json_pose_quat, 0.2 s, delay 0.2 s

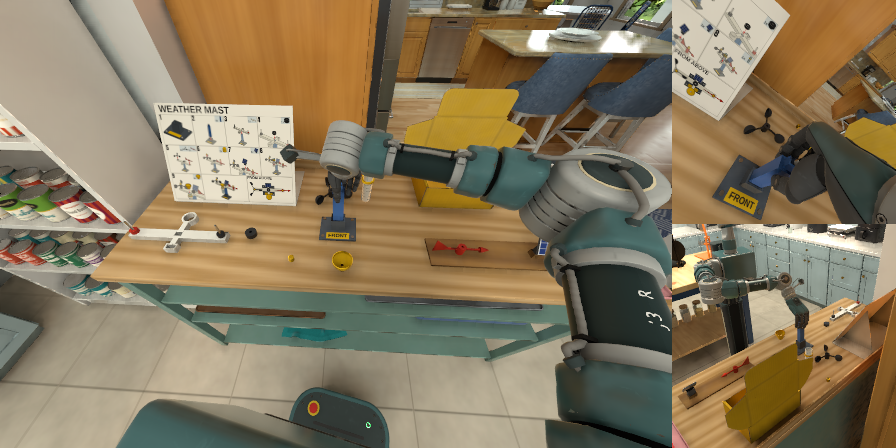R 563 116 141, 1 1 -100, 99 15 2, 17, tips 15 28 124, 22 59 127, 3 60 126, -12 51 122, -27 53 109. Base. Head 14 50. Camera 129 17 540, 63 15 -76, 23 -97 0
{"arm": {"position": [0.563, 0.116, 0.141], "rotation": [0.001, 0.650, 0.760, 0.010], "gripper": 0.017, "thumb": [0.015, 0.028, 0.124], "index": [0.022, 0.059, 0.127], "middle": [0.003, 0.060, 0.126], "ring": [-0.012, 0.051, 0.122], "little": [-0.027, 0.053, 0.109]}, "base": [0.000, 0.000, 0.000], "head": [0.236, 0.865]}

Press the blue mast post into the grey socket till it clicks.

{"arm": {"position": [0.562, 0.115, 0.156], "rotation": [0.001, 0.651, 0.759, 0.009], "gripper": 0.032, "thumb": [0.015, 0.020, 0.124], "index": [0.022, 0.071, 0.125], "middle": [0.003, 0.070, 0.125], "ring": [-0.012, 0.067, 0.122], "little": [-0.027, 0.066, 0.109]}}
